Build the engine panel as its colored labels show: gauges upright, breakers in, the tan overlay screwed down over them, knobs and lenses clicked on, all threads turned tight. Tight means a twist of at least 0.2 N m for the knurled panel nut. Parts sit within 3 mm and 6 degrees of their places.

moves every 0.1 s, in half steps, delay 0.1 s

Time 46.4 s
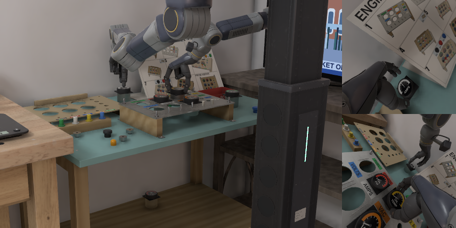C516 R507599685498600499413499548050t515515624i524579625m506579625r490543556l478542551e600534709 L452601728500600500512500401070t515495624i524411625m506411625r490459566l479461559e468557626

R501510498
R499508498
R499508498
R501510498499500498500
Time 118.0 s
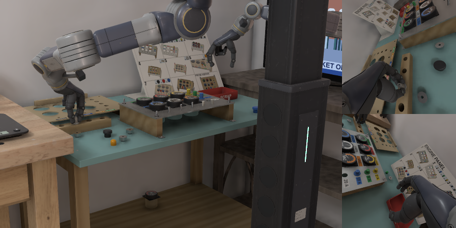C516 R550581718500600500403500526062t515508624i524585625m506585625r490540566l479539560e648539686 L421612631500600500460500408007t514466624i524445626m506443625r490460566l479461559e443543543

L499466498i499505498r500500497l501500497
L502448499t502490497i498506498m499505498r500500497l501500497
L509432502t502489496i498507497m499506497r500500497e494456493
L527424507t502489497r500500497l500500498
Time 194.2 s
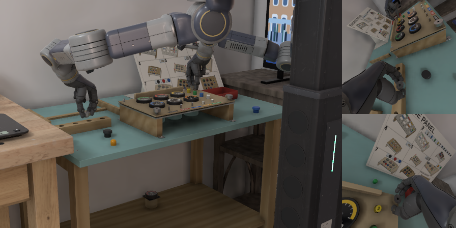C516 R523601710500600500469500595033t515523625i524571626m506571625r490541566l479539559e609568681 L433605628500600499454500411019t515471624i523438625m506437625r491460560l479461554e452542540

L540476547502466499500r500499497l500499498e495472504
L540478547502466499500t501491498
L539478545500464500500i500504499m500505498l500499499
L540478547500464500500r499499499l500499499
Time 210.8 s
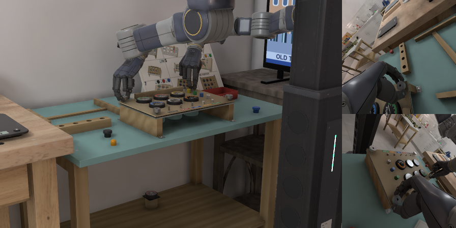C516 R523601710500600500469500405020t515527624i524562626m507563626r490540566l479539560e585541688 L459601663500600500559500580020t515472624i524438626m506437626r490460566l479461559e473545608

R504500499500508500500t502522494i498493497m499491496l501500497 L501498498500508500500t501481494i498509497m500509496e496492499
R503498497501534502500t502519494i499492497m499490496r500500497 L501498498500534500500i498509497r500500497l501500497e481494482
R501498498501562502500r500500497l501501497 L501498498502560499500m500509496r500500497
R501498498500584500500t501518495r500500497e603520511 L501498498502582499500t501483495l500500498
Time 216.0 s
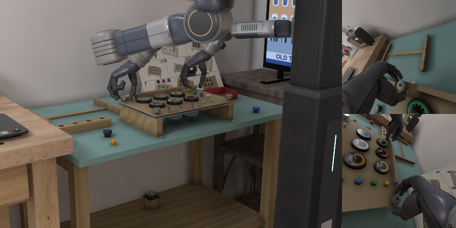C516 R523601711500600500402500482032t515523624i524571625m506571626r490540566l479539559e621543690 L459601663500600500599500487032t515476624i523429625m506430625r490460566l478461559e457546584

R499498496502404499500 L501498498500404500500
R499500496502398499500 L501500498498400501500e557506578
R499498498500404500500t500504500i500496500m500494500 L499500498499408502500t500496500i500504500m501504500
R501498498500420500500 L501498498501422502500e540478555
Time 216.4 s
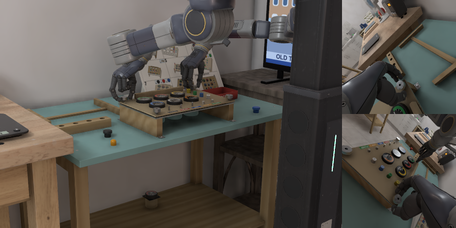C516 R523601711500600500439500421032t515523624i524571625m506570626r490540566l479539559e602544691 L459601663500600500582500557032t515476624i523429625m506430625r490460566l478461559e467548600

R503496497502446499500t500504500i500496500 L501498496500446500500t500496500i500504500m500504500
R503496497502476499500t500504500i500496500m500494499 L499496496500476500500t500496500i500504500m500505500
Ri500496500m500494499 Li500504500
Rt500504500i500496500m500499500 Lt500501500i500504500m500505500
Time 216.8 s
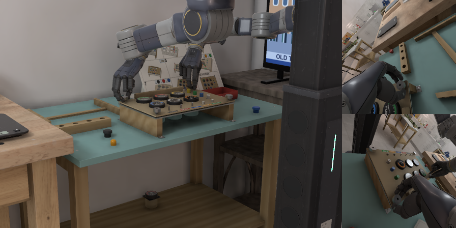C516 R523601711499600499468499405022t515528624i524565625m506564626r490540566l479539559e585541688 L459601663500600499559500581022t515472624i523435625m506435625r490460566l478461559e473546608

Rt500499500i500496500 Li500505500m499500500
R502500499501514498500i500496500 L499498498500516500500t500496499i500501499m500502499e492492494
R501500498502542499500t500505499i499499500m500496499 L502500499502542499500t501488498i499504499m500505498r500500498l501500498
R504500499500570500500t501513497i498496498m500493497r500501498l500500498 L502500499502568499500t501483496i499506498m500508497r500500497
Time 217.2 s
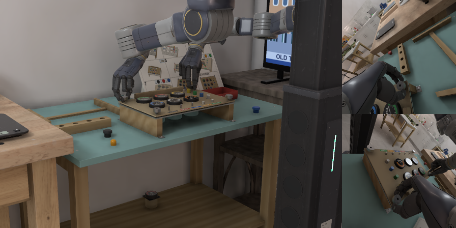C516 R523601711501600500460500408021t515527624i525562626m506564626r490540566l479539559e586541689 L459601663500600500567500575020t515472624i524438625m506437625r490460566l478461559e472545607

R504498499500590500500t502519494i498493497m499490496r500500497l501500497e612524509 L501498498500588500500t500487497i499505499m500506498l501500497e452494445
R502498499501600502500i498491497m499489496r500500497 L501498498500598500500i499506498m500507498r500500497
R501498498501600502500r500500497l501501497e602510495 L499498496500600500500t500487496i499507498m500508497r500500497l501500498e451484428
R501496498501594502500r500500497 L501500496500592500500t500485496r500500497l501500498
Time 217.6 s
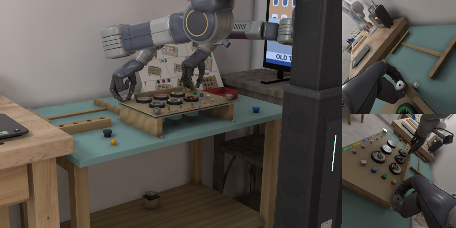C516 R523601711501600500416501445017t515531624i524563625m506563626r490540563l479539557e610546691 L459601663500600500597500526018t516470624i523438625m506437625r490460563l479461557e462544595

R502496499501584502500r500500497l500500498 L501500498500580500500t500484495i499507498m499508497r500500497l500500498e465484433
R502496499501576502500t501516495i499491497r500500497l500500498 L499498498500572500500t499482494i499508497m499509496l500500498
R502496499500572500500 L499498498502570499500r500499497l500500498e476490436
R502496499500570500500r500501497l500501498e503482503 L499498498502568499500l500499498
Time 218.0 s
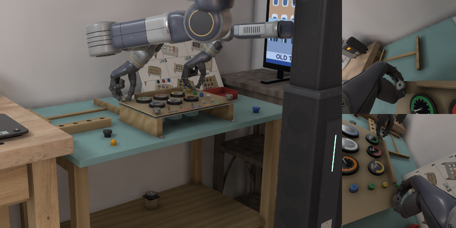C516 R523601710500600500400500507017t515531624i524563625m505563626r490540560l479540554e624543690 L459601663500600499593500462017t517470624i524438625m506438625r490460560l479461554e454540580

R501498498502568499500 L499498498500568500500
R501498498500570500500t501513496i498493497m500491496l500501498 L499498498499570498500r499499499l500499499e488486447
R502496499500576500500t501511497i498493498m500492497r499501499 L499500498499574498500e489474451
R502496499500578500500t501514496i498492498m500491496l500501499 L499500498499576498500e491464467
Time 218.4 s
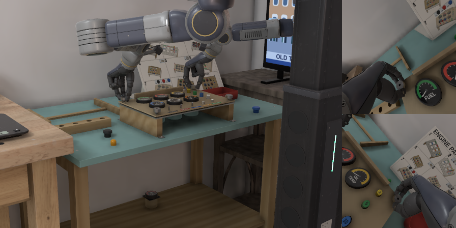C516 R523601710500600500422501562017t515531624i524562625m505563626r490541557l478541552e623541690 L459601663500600499554499416017t516469624i524438625m506437625r490459557l479459552e450538567

R502496499501574502500t501512497i498493498r500501499 L499498498501572498500r500499499l500499499
R502496499502568499500t501511497m501493497r500502499 L498498499502566499500
R502496499502566499500i499494498e438506502 L498498499502562499500
R502496499500566500500 L498498499499564498500
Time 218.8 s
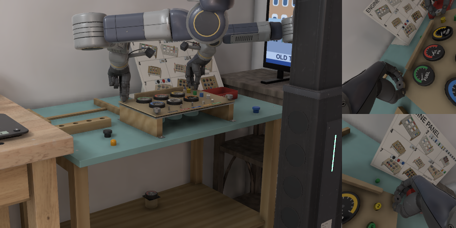C516 R523601710500600500460500592017t515530624i524562625m506562625r490542556l478542551e613544691 L459601662500600499509499400017t516469624i524438625m506437625r490458556l478459551e449533561

R502496499500568500500 L498498501499566498500
R504498499500568500500e429508492 L501498502502568499500e516566529
R502498499500576500500 L500498500499578498500
R502496499499590498500 L500498500499588498500
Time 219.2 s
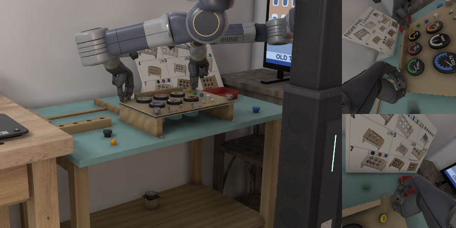C516 R523601711499600500518500598018t515530624i524562625m507563625r490543556l478542551e599546690 L459601662499600500453500412017t516469624i524438625m506437625r490458556l478458551e451543563

R502496499499598498500e410506473 L500498500499596498500
R504496499500600500500i499495499 L500498500499602498500t498484495i499508498r500499499
R504496499500592500500t500506499i499498500m500497499 L500498500499594498500t499492498i499504499m500505498r500499500
R504498499500576500500t501500500i500501500m500501500e436478478 L502498499499578498500t500501500i500501500m500501500r500501500
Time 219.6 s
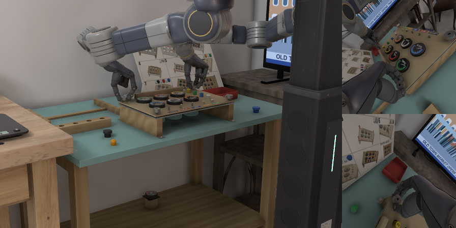C516 R523601711500600500574501567018t514530624i524562625m507563626r490543556l478542551e580549684 L459601662499600500409500458017t516469624i524438625m506437625r490458556l478458551e455545582

R504496499502550499500t500498500i500502500m500502500 L504498499498550501500t500502500i500499500m500499500r500501500
R503498497502520499500t500497500i500503500m500503500e480484495 L504498499498520501500t499503500i500498500m500498500
R501500498500486500500t500497500i500504500m500504500 L503500497498488501500t499504500i500497500m500496500
R502500499500454500500t501495500i500506500m500506500r500498502l500499502 L503498497500456500500t499505500i499495500m500494500r500501502l500501502e472512450
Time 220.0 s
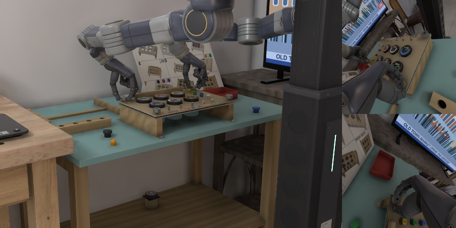C516 R523601710500600500594500535024t514527624i524565625m507565626r490543556l478542551e572545681 L459601663500600500400500495022t517472624i524435625m506435625r490458556l478458551e462541597

R501500498500428500500t501497500r500499504 L503498497500428500500r500501506l500501503
R501498498500410500500i499503500r500497504l501498506 L503498497500408500500t499502500r500501505l501503504e463526394
R504498499500402500500r500499506l500499503e579486532 L504496499500400500500l501501505
R504498499500402500500r500499503 L504496499501400498500i500499500r500500502
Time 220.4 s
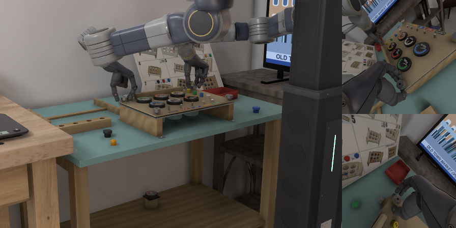C516 R523601711500600500559500581032t515523624i524570625m507571626r490541560l478540555e583545686 L458601662499600499419499441031t516476624i523430625m506430625r490460561l479461555e455545579

R502500499500408500500r500500502l501499503 L504498499502408499500r500500502l500500503e486498425
R502498499500418500500r500500502e575484515 L504498501502418499500r500500502
R502498499498426501500l501499503 L504498501502424499500r500500502l500500502
R502500499498430501500r500500502l500500502e568488504 L502498499502428499500r500500502e493480483
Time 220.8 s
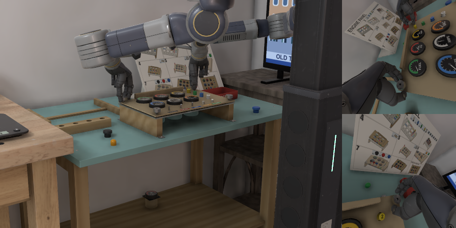C516 R523601710501600500495500600032t515523624i524570625m507571626r490540564l479539558e601541691 L459601662499600500474499403032t515477624i523430625m506429625r490460563l478461558e451544562

R502500499501432502500r500500502 L502498499500432500500r500500502
R501498498501432502500e558488499 L502498499499432498500
R501498498500430500500 L504500499499428498500
R502498499498424501500e545472498 L500498500500422500500
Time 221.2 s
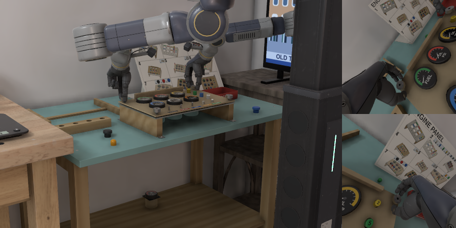C516 R523601710500600500450500587032t515523624i523570625m507571626r490540566l479539560e615539692 L459601662500600499519499402032t515477624i523430625m506429625r490460565l478461559e450540560

R502500499498422501500e533466499 L500498500501422502500
R502498499501430502500 L500498500501426502500
R500496500501436502500 L500498500500432500500
R501496502500436500500 L499498498500434500500
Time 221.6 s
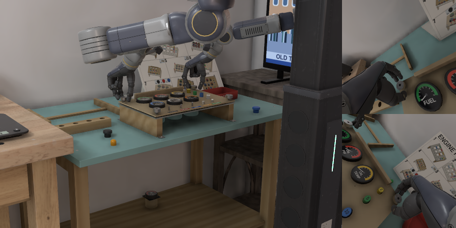C516 R523601710500600500409500542032t515523624i523570625m507571626r490540566l479539560e623533691 L459601663500600500574500433032t515477624i523430625m506429625r490460566l478461559e451543568

R500498500500434500500 L501500498498434501500
R499500496501430502500 L501500498498434501500e525508568
R499498496501428502500e465564493 L502500499500432500500
R501498498500420500500 L500500500500420500500
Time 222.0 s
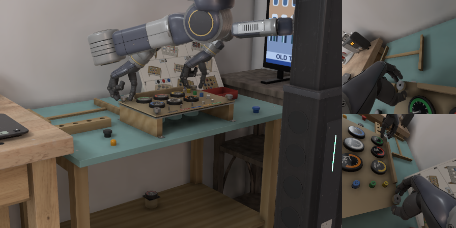C516 R523601711500600500400500492032t515523624i523570625m507571626r490540566l479539560e623540691 L459601663500600500597500477032t515477624i523430625m506429625r490460566l478461559e456546581

R503502495499408498500 L501500498500408500500e545510579
R499500498502400499500 L501498498500402500500
R499498498502398501500t500503500i500497500m500497500 L499496498499402502500t500498500i500502500m500502500
R501498498500410500500t500505500i500495500m500494500 L501500496498412501500t500495500i500505500m500505500e551494565
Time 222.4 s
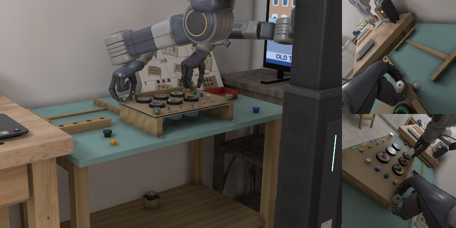C516 R523601711500600500430500429032t515523624i523570625m507571626r490540566l479539560e606546691 L459601663500600500589500546032t515477624i523430625m506429625r490460566l478461559e465548597

R501498498499426498500t500505500i500495500 L501500496500426500500e537474550
R501496496502454499500t500505500i500495500m500494500 L499496496501454502500t500496500i500505500m500505500
Rt500504500i500495500m500494500 Lt500496500i500505500m500505500
R506498498t500499500i500495500m500494500 Lt500501500i500505500m500505500
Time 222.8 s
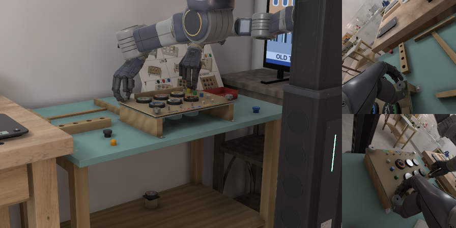C516 R523601711499600499468499405022t515528625i524565626m507564626r490540566l479539560e585541688 L459601663500600500560500580023t515472624i523435625m506434625r490460566l478461559e473546608

Rt500503499i500498499m499498499 Li500505500m500501500
Rt501511497i499496498m499495497r500500498l500500498 L501500498502502499500t500494499i500502499m500502499
R504500499501524498500t502519494i499493497m499492495r500500497 L502500499502524499500t501485496i499504498m500505497r500500498l501500498e487494489
R504500499500552500500t502519494i499491497m500491495l501500497 L502500499500552500500t501479494i499507497m500508496r500500497
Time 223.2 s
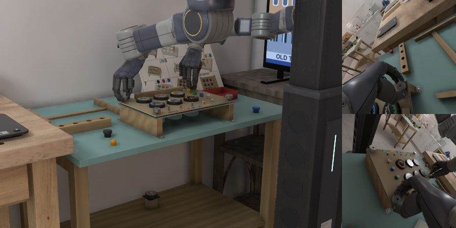C516 R523601711500600500466500406018t515529624i524563625m506562626r490540565l479539559e585541688 L459601663500600500561500579019t516472624i524438626m506437625r490460566l479461559e473546607

R504498499501576502500m500491496r500500497e599522514 L501498498500576500500i499508497l501500497
R503498497500594500500r500500497l501501497 L501498498500592500500i499509498m500509497r500500497
R503498497500600500500e609518497 L499498498500598500500r500500497l500500498e448486433
R501498498500600500500r500500497l500500498 L499498498500598500500l500500498
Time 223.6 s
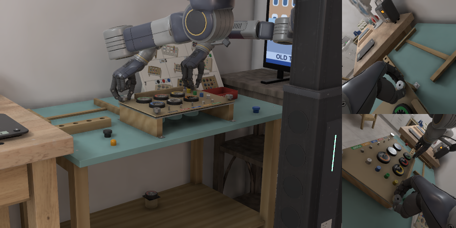C516 R523601711501600500418501442017t514531624i525562625m506562625r490540561l479540555e606546691 L459601663500600500596500529017t516470624i524438625m507437625r490460562l479461556e464545598

R501498498501590502500i498491497l500500498e573492494 L501498496500588500500i498508497r500500497l500500498e460486428
R501498498501580502500r500501497l500500498 L501498498500578500500
R501498498500574500500 L499498498500572500500r500499497l500499498e472484437
R501498498500570500500t504517495l500501498e517478502 L499498498499568498500
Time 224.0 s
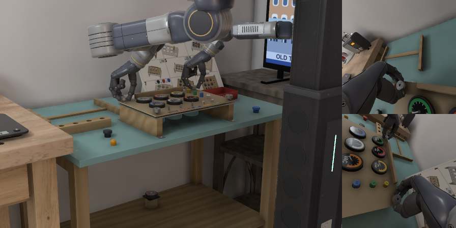C516 R523601711501600500400501505017t514531624i525562625m506562625r490541558l479540553e622544690 L459601663499600500593500464017t516470624i524439625m507437625r491460559l479460554e455542582

R501498498500568500500r499501498 L499498498499568498500
R501498498500570500500 L499498498502568499500r499499499l500499498
R501498498502572499500 L499498498502570499500e488484447
R501498498502576499500i497490497r500502499l500501499 L499500498499576498500e489466460
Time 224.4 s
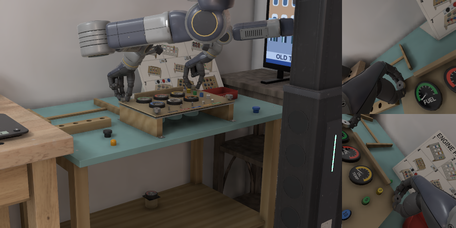C516 R523601711500600499416501554017t515531624i525563625m506562625r490542556l478541551e624540690 L459601663500600500562500422017t516470624i524438625m507437625r490459557l478459552e450539569

R501498498500578500500t502516495 L499500498499576498500r500499499
R501498498500572500500t502514496i498491498m500492497 L499498498501570498500e496482478
R501498498500566500500t501512497i498492498 L499498498501564498500
R502498499500566500500t501511497m500493498 L499498498500562500500
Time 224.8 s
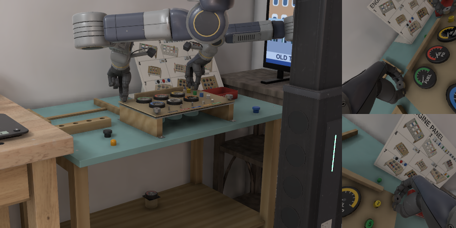C516 R523601710500600500458500591017t516531624i524563625m506562625r490543556l478542551e615543691 L459601662500600499511499401017t516470624i524438625m507437625r490458556l478459551e449533561

R502498499500566500500 L499498498500564500500
R501498498502568499500m500494498e430508494 L500498500501568498500e511558518
R501498498499570498500 L500498500499572498500e518568536
R502498499499580498500 L500498500499580498500
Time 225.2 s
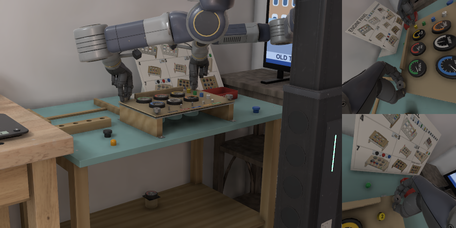C516 R523601711499600500501500600018t516530624i523563625m506562626r490543556l478542551e602546690 L459601662500600500468500405017t516470624i524438625m507437625r490458556l478459551e450541562

R502498499500592500500 L500498500499592498500
R502498499500598500500e412504472 L500498500500600500500
R502498499500598500500t501510497i499494498m500495498 L502498499500600500500t499486496i499507498m499507497r500499500
R502498499502588499500t500504499i500498499m500498499 L502498499498588499500t499495499i500503499m500503499
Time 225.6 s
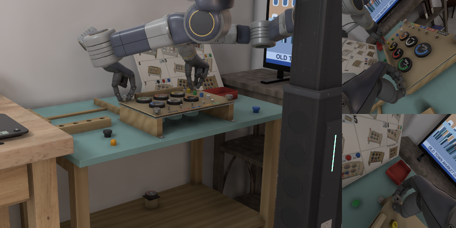C516 R523601711500600500571500571018t515530624i523563625m506562626r490543556l478542551e584548686 L459601662499600500411500455017t517469624i524438625m507437625r490458556l478459551e454546577

R504498499500572500500t500499500i500501500m500501500e443474480 L502498499498572499500t500501500i500499500m500499500r500501500
R504498499500542500500t501498500i500502500m500502500 L504498499500544500500t500502500i500498500m500498500r500501500
R502498499500510500500t501497500i499503500m500503500 L503498497500512500500t499503500i499498500m500497500
R501500498500476500500t501497500i500504500m500504500 L503498497498476501500t499504500i499497500m500496500
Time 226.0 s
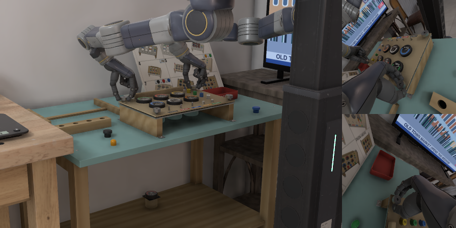C516 R523601711500600500594500534022t515527624i523564625m506564626r490543556l478542551e572545681 L459601663500600501400500497022t517472624i524435626m506435626r490458556l478459551e462541596

R502500499500446500500t500495500i500505500m500507500r500499502l500499501 L503498497498446501500t499505500i500494500m500495500r500502502l501502502e467512441
R502498499500422500500t500497500r500498506l501498505e557496528 L503498497500422500500t499504500i500495500r500501506l500502505
R503498497501406502500m500503500r500498504l500498504 L503500497500406500500t499502500i500497500r500501506l500502505
R503498497500400500500r500499507l501499506e581486532 L503498497500400500500e475520395
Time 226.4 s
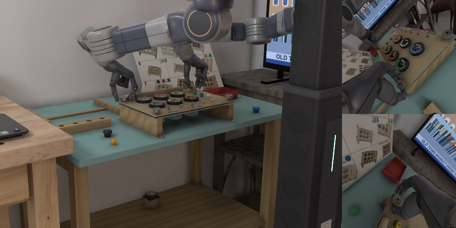C516 R523601711500600500576500565031t515523624i523569625m506570626r490542558l478541552e580545685 L458602663499600500408499461031t516476624i524430626m506430626r490460559l479460553e456544583

R504500499500402500500r500499505 L506496498502402499500t499500500i500501500r500500502
R502498499500412500500r500499505l501500504e580484519 L504498499502410499500r500500502l501500502e488492433
R502498499500422500500r500500502 L504498501502420499500r500500502
R502500499500428500500r500500501e569486508 L502498501502426499500r500500502
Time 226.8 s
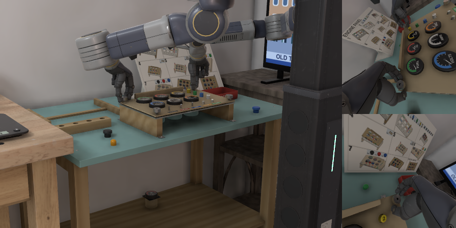C516 R523601710500600500505500600033t515523624i523570625m506571626r490540565l479539559e598542691 L459601662499600499464499407032t515477624i524430626m506430626r490460564l479461557e451546563

R502500499501430502500 L502498499501430498500r500500502l500500502e494480487
R502498499499432502500 L502498499499430498500
R501498498498432501500 L502500499500430500500
R500498500500428500500e553482498 L504500499500426500500
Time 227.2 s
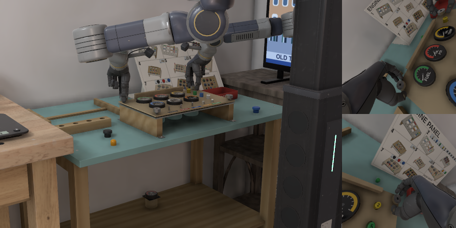C516 R523601710500600500459500591033t515523624i523570625m506571626r490540566l479539559e613539692 L459601662500600500511500401032t515477624i524430626m506430626r490460566l479461559e450541559

R501498498500424500500e539466500 L502498499500422500500
R502498499500424500500e533464499 L500496500501424502500
R501498502501430502500 L498498501501428502500
R500498500501436502500 L500500500500434500500
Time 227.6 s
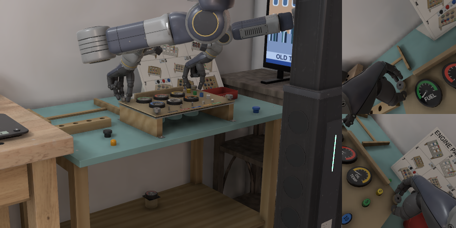C516 R523601710501600500416501554033t515523624i523570625m506570626r490540566l479539559e622533692 L459601662500600500562500422032t515477624i524430626m506430626r490460566l479461559e451542566

R502498499500436500500 L501500498500434500500
R499498498500434500500 L501498498498434501500e522510565
R499498496501430502500e478560494 L501498498498432501500
R501500496500426500500e459566493 L499500498500428500500
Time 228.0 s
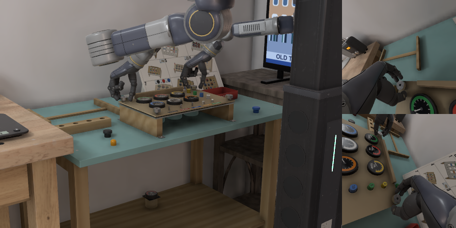C516 R523601711500600500400500502033t515523624i523570625m506570626r490540566l479539559e623538691 L459601663500600500595500468032t515477624i524430626m506430626r490460566l479461559e455546579

R501500498500416500500 L500500500500418500500
R501500498500406500500 L500498500500408500500e547508580
R501500498500400500500 L501500498500402500500
R499498498502400499500t500505500i500495500m500494500 L501498496500402500500t500495500i500506500m500506500e553498573
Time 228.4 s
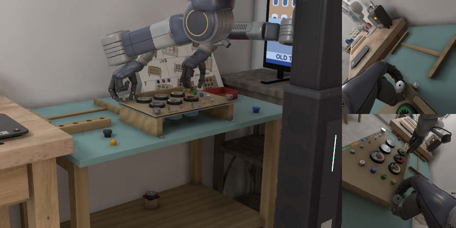C516 R523602711500600500420500440033t515523624i523570625m506570626r490540566l479539559e611547690 L459601663500600500594500533032t515477624i524430626m506430626r490460566l479461559e463548594

R499496498502414499500 L501500496498414501500
R501496498502434499500t499505500i500495500m500494499 L499498496501434502500t500495500i500506500m500506500e534476547
R503498495502464499500t499504500i500495500m500494499 L501498496501466502500t500496500i500506500m500506500
R503498497502488499500t500504500i500495500m500494500 L501496498500490500500t500501500i500506500m500506500
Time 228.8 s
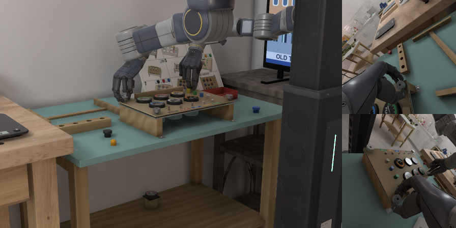C516 R523601711499600500466499406022t515528624i523565626m506564625r490540566l479539559e587542689 L459601663500600500560500580021t515472625i524436626m506436626r490460566l479461559e472547607

Rt500499500i500497500m500501500 Lm500501500
Rt501507498i500497499m500498498r500500499 Lt500492498i499504498m500504498r500500499l500500499
R504500499499508498500t501514496i499494498m500494497r500500497l500500497 L502500499500508500500t501483496i499506497m499507496r500500497l501500498
R504500499500532500500t501516495i499493497m500492497 L502500499500532500500t502479494i498509496m499510495l501500497
